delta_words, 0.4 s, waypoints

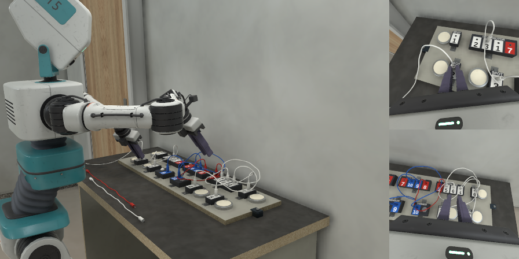R 36 374 1342, 48 82 31, 56 -2 -83, 18. L -281 494 1737, 31 81 49, 84 1 -55, 11. Base. Camera 554, -1 21 98, 100 3 0

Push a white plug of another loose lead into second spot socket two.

R right 0 L left 1 down 1 near 1 tipaway 0 open 15 B500500500
